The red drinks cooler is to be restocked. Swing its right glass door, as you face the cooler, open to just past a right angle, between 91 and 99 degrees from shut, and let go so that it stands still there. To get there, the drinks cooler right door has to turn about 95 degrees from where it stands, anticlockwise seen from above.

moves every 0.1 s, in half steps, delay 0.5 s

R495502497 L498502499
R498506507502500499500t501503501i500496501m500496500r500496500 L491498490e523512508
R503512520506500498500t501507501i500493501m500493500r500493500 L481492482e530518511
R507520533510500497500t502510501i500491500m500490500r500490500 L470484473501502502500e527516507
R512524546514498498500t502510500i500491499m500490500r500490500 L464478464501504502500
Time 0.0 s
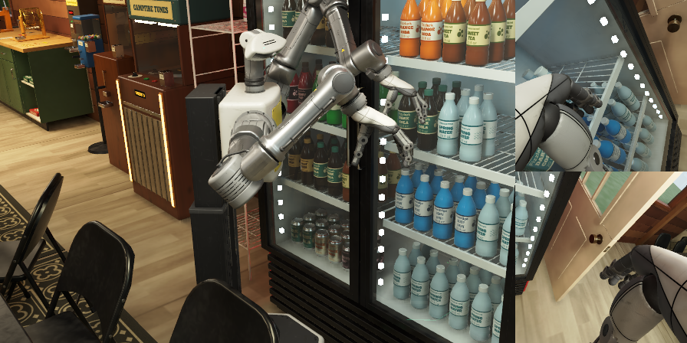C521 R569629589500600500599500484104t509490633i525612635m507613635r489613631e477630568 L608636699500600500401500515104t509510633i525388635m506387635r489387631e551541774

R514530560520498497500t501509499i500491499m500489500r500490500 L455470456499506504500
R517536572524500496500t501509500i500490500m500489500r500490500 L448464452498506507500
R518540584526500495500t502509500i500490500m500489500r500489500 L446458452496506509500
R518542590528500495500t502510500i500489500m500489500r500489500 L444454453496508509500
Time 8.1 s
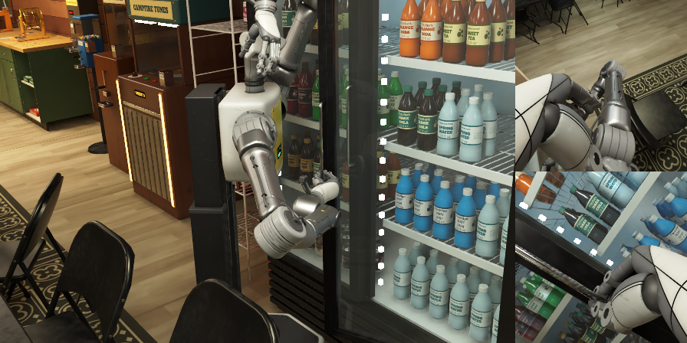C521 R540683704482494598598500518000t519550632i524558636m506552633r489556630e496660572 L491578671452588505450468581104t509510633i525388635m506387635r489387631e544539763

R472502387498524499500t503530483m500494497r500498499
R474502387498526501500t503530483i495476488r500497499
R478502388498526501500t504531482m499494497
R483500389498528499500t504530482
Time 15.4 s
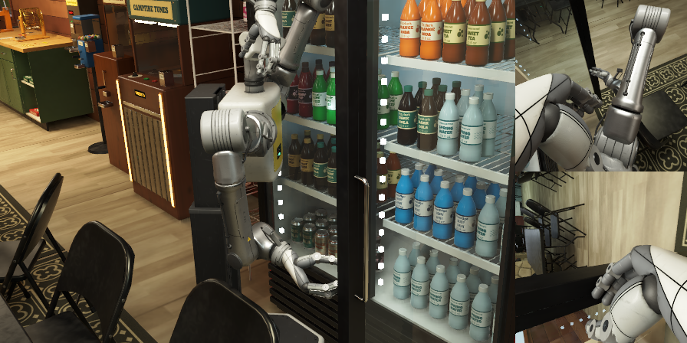C521 R542690558597485482498571430028t515529634i525573635m506573635r489574631e472601575 L491578670452588505450468581104t509510633i525388635m506387635r489387631e545539763

R520502466
R516502473500504500500
R511502478
R508502483
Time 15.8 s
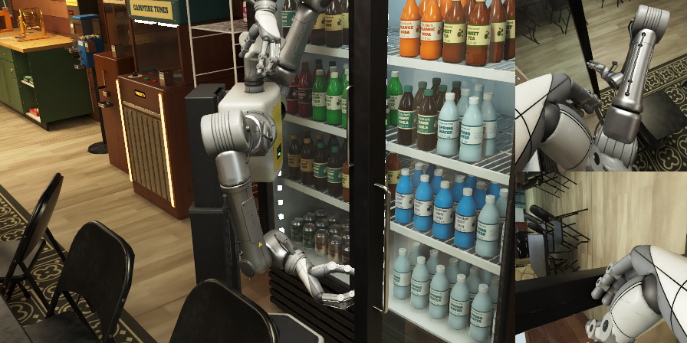C521 R548690548597485480496571429028t515529634i525572635m506573635r489574631e472602574 L491578670452588505450468581104t509510633i525388635m506387635r489387631e545539763

R503502489
hold
hold
hold
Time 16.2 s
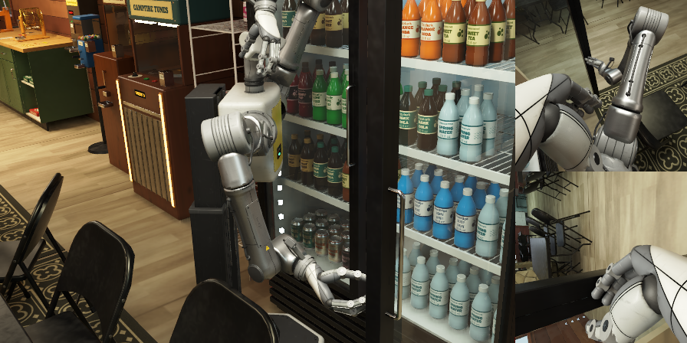C521 R552690541596484477495570429028t515529634i525572635m506573635r489573631e473604573 L491578670452588505450468581104t509510633i525388635m506387635r489387631e545539763

hold
R497504497
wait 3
R488504507t499496500i500504500m500503500r500503500
R478502518t499493500i500508500m500507500r500507500
R468502529502502501500t498490500i500510500m500510500r500510500
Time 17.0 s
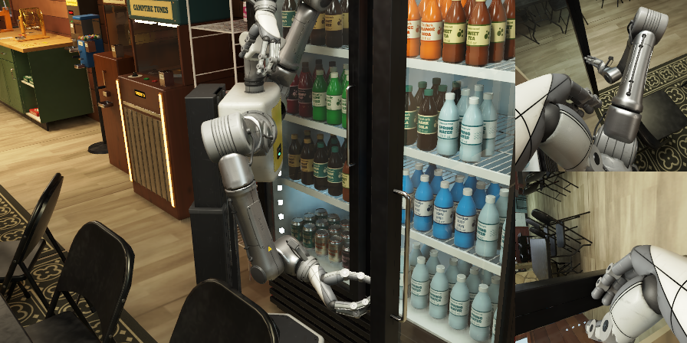C521 R553690539596484477495570429028t515529634i525572635m506573635r489573631e473605573 L491578670452588505450468581104t509510633i525388635m506387635r489387631e545539763

R460500538t499491500i500509500m500509500r500510500
R452500544502500501500m500506500r500506500
R448498547503500503500
R452496546504500501500
R459496542504500501500
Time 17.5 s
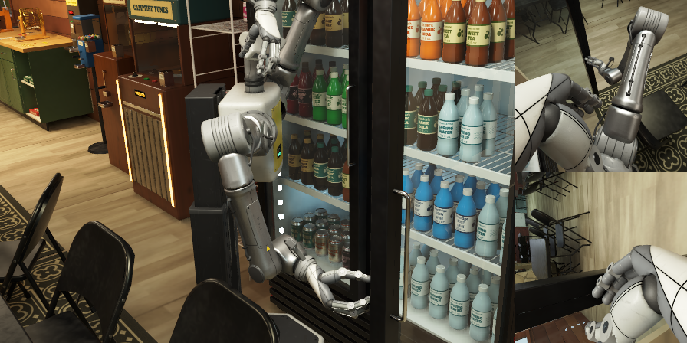C521 R552690542596484477494570429035t514525634i525576635m506576635r489577631e473604574 L491578670452588505450468581104t509510633i525388635m506387635r489387631e545539763

R467496532
R475498521
R484500510500500500500
hold
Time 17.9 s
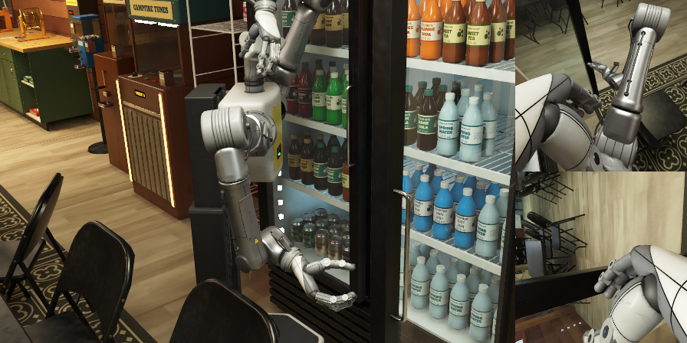C521 R542689551596487476492572431053t513517634i525585635m506586635r489586631e472600575 L491578670452588505450468581104t509510633i525388635m506387635r489387631e545539763

hold
hold
hold
hold
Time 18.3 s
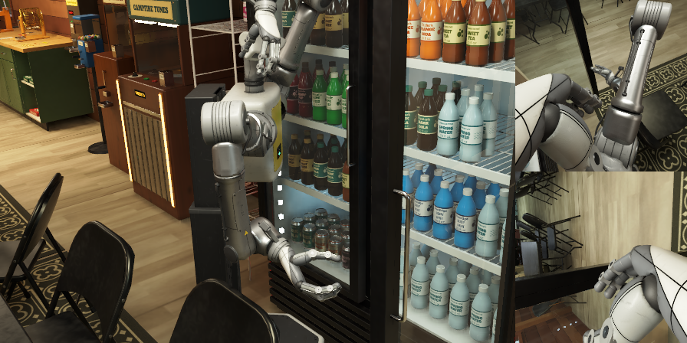C521 R536688559596488475491573432053t513516634i525585635m506586635r489586631e472597576 L491578671452588505450468581104t509510633i525388635m506387635r489387631e545539763

hold
hold
hold
hold
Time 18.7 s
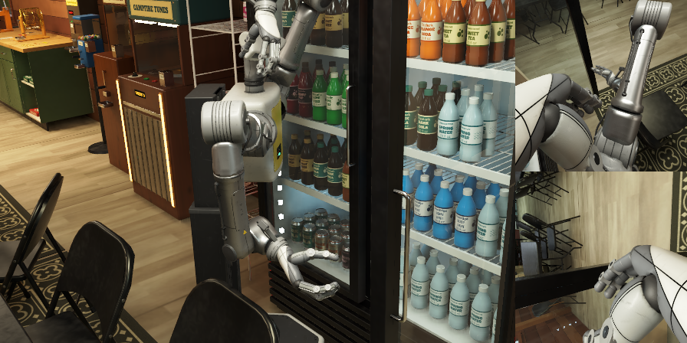C521 R535688559596489475491573432053t513516634i525585635m506586635r489586631e472596576 L491578670452588505450468581104t509510633i525388635m506387635r489387631e545539763

hold
hold
hold
hold
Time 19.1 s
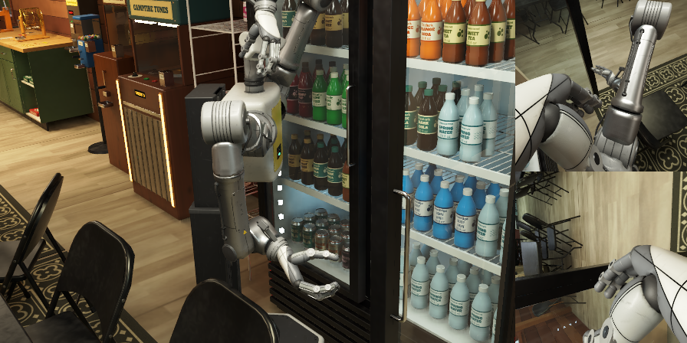C521 R535688559596489475491573432053t513516634i525585635m506586635r489586631e472597576 L491578670452588505450468581104t509510633i525388635m506387635r489387631e545539763

done
